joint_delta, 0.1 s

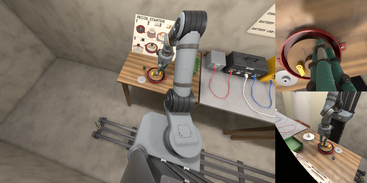R joints -22 6 40 107 -11 38 -23, 560 155 850, 0 -1 -100, 50 -87 1, 20. Torso joints 749. Base. Camera -2 187 1561, 41 12 -90, 29 -96 0

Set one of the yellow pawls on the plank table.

R503499503500510497491492 B500500500
